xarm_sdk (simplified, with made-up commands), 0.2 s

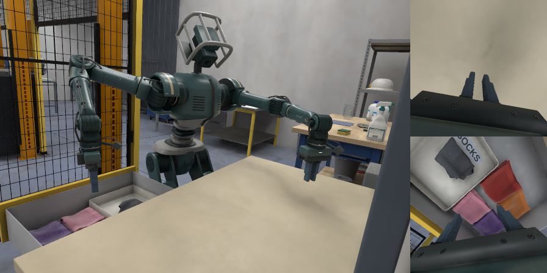R 171 -542 168, 8 2 -100, 96 -26 7, 80. L 623 89 224, -1 0 -100, -35 -94 0, 18. Base. Camera 1024 -820 568, -72 65 -24, 66 75 8
right.set_servo_cartesian([171.3, -541.9, 168.0, 175.8, -2.4, 75.3])
right.set_gripper_position(616)
left.set_servo_cartesian([622.8, 88.9, 223.9, -180.0, 0.4, -20.6])
left.set_gripper_position(139)
base.move(0.0, 0.0, 0.0)

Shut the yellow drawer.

right.set_servo_cartesian([143.9, -543.4, 173.0, 174.7, -3.8, 67.3])
left.set_servo_cartesian([623.1, 88.9, 223.6, -180.0, 0.4, -20.6])
base.move(0.2, -0.1, 0.0)
